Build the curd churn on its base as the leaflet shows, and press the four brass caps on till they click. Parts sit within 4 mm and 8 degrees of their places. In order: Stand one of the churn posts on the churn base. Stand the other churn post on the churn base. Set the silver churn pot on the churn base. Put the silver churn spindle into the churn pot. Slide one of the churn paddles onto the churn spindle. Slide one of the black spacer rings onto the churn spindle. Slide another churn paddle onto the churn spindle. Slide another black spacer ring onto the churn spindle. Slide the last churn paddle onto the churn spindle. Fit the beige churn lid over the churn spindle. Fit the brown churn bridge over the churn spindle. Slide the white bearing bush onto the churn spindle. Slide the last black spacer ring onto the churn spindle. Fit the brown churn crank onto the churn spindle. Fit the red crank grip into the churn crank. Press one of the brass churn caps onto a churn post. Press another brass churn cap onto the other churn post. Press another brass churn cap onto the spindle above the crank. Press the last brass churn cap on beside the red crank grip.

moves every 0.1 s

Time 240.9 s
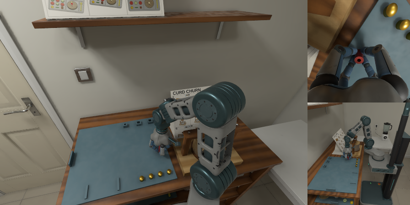C539 R509669359500600500400500494020t500481658i520500659m500520658r482500659e540554316 E487538

Rt500506497i490500495m500490495r511500494
Rt500510494i484500491m500484491r517500490
R500496500t500511494i483500491m500483491r518500490
R500489500t500510495m500484492
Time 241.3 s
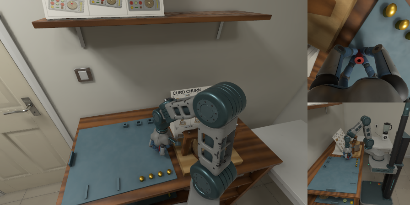C539 R509668359500600500400500494017t500482657i519500657m500519657r483500658e540554316 E487538

R500478500
R500467501
R501459504500501500500
R504453507500503500500
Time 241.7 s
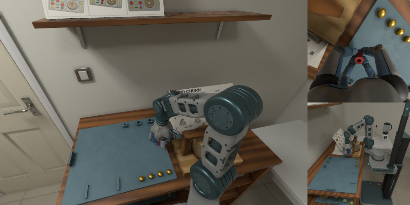C539 R510653360500600501400500495017t500482657i519500657m500519657r483500658e545553309 E487538

R511451510500505500500
R521453513499507500500
R529457513499510500500
R535461513500511499500
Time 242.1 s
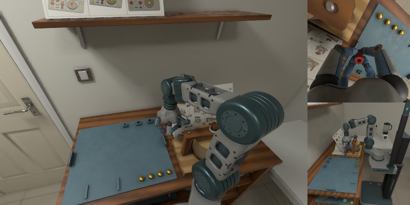C539 R519634365499600500400499507017t500482657i519500657m500519657r483500658e551552302 E487538

R539464510500512499500
R542466507499513500500
R544467504499514500500
R545468501500515499500
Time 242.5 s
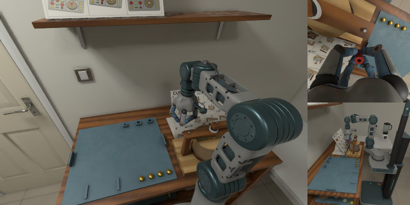C539 R537619367499600500403499525017t500482657i519500657m500519657r483500658e555552298 E487538

R546469498500515499500
R546471495500515500500
R547472495500514500500e511499494
R547473494500513500500
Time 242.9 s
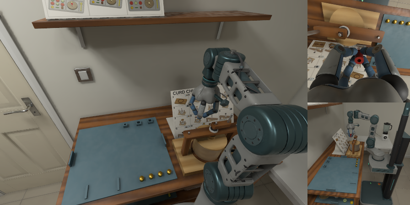C539 R556607366500600501411500545017t500482657i519500657m500519657r483500658e559552294 E487538

R547474494499511500500
R547475494499508500500
R545476494500506499500
R542477494
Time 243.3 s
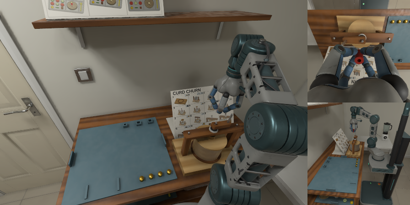C539 R575596363500600501416499555017t500482657i519500657m500519657r483500658e562552294 E487538

R535482495
R528489498
R520496501
R512504504
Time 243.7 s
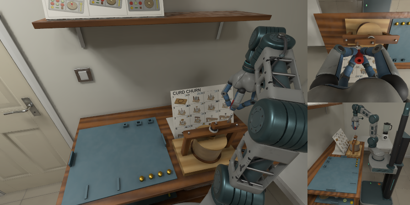C539 R586592362500600501416500555017t500482657i519500657m500519657r483500658e565553297 E487538

R505509505
R501509505
R499507503500501500500
R499504502
